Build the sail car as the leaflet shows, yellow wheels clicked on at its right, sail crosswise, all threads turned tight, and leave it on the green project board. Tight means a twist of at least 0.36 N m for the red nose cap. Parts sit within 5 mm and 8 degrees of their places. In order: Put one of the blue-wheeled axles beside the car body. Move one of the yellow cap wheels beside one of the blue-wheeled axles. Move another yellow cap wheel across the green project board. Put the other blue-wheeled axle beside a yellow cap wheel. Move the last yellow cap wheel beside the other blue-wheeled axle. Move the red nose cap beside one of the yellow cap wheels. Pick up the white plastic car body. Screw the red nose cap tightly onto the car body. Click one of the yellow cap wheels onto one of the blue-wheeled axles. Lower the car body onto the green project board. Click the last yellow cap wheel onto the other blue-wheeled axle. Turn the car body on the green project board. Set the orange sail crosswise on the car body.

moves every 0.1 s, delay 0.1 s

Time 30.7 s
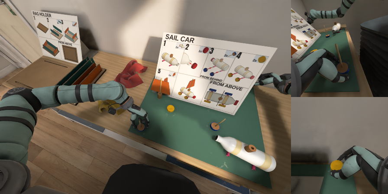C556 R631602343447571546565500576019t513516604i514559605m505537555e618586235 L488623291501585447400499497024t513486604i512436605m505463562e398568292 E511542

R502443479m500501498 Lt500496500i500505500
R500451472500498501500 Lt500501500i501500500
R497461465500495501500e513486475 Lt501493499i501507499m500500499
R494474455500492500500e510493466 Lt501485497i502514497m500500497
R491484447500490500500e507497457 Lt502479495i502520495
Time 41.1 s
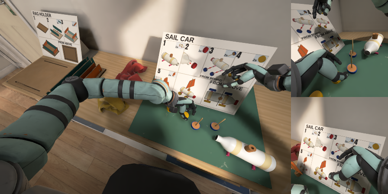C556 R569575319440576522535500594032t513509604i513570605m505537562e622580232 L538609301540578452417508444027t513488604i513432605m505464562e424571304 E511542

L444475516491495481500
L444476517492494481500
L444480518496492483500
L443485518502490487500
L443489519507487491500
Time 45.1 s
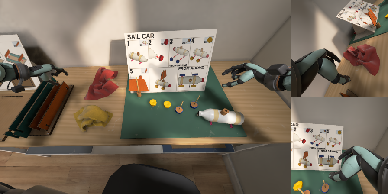C556 R570576319440577522535500594032t513509604i513570605m505537562e624580237 L393590340515597521443526422033t513492604i513429605m505463563e366550237 E511542

B495534420
B495533422
R500499500 B494532425
B494531429
B495529434
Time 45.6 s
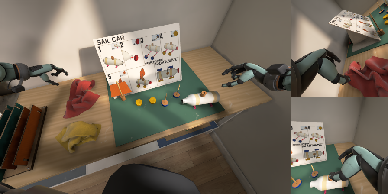C556 R570575319440577523535500594032t513509604i513570605m505537562e624580236 L393590340515597521443526422033t513492604i513429605m505463563e366550238 E511542

B496526440
R501499500500501500500 B496522447
B496519455
B497515464
B498511473
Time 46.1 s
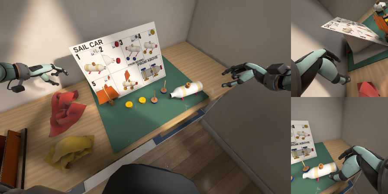C556 R570575319440577523536500593032t513509604i513570605m505537562e624580234 L393590339515597521443526422033t513492604i513429605m505463563e366550240 E511542

B498507483
B499504492
R501499498
hold
R501499499
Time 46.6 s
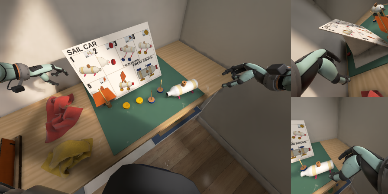C556 R570575319440577523536500593032t513509604i513570605m505537562e623580233 L393590339515597521443526422033t513492604i513429605m505463563e365550241 E511542

hold
hold
L501500501501502501500
L501503503503505503500
L502507507505508505500
L502510510506511507500
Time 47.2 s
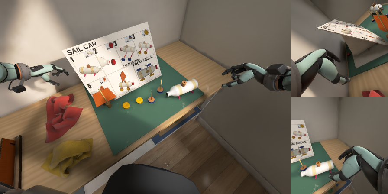C556 R570575319440577523536500593032t513509604i513570605m505537562e623580233 L393592341513596523439526426033t513492604i513429605m505463563e366552243 E511542

L502511511507512508500
L502512512507513509500
L502513512508514509500
L502513512508514509500
L503513513508514509500
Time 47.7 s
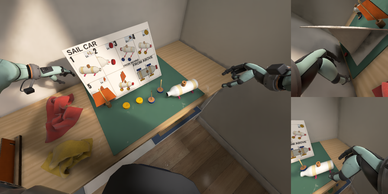C556 R570575319440577523536500593032t513509604i513570605m505537562e623580233 L394600349504594535417523449033t513492604i513429605m505463563e369563251 E511542

L505513514507513508500
L510515516507512507500
L515516519507512507500
L521517522507512507500
L525518524506511506500
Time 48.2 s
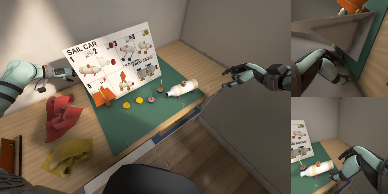C556 R570575319440577523536500593032t513509604i513570605m505537562e623580233 L399608359502589545405516472033t513492604i513429605m505463563e377573264 E511542

L526515523505508504500
L525511520504505503500
L524507517503503502500
L524503515
L523501514
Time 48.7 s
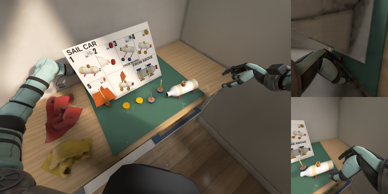C556 R570575319440577523536500593032t513509604i513570605m505537562e623580233 L414616372502586551402512485033t513492604i513429605m505463563e387579276 E511542

L520500512500500500500
L515500509
L510499506
hold
L502498499
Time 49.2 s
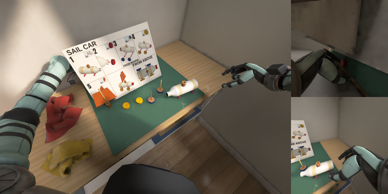C556 R570575319440577523536500593032t513509604i513570605m505537562e623580232 L421617377502586551402511485033t513492604i513429605m505463563e392580281 E511542

hold
hold
L503499501
L506499503
L509499505
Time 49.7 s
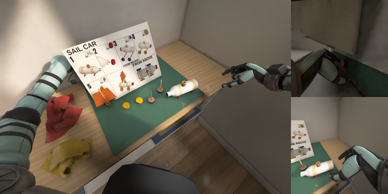C556 R570575319440577523536500593032t513509604i513570605m505537562e623580233 L422617377502586551402512485033t513492604i513429605m505463563e393580282 E511542

L513499507
L514500508
L513501507
L510502505
L507503503
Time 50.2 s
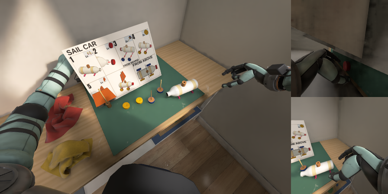C556 R569575319440577523536500593032t513509604i513570605m505537562e623580232 L428618381502586551402512485033t513492604i513429605m505463563e398581286 E511542

L502505500
L501506499
L500505499
L500503499
L500501498
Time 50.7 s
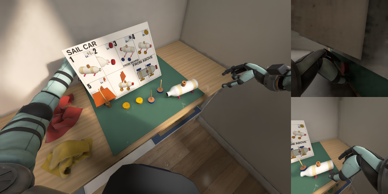C556 R570575319440577523536500593032t513509604i513570605m505537562e623580232 L429622382502586551402512485033t513492604i513429605m505463563e400582286 E511542

hold
hold
hold
Lt501494500i499506500
hold
Li500505500
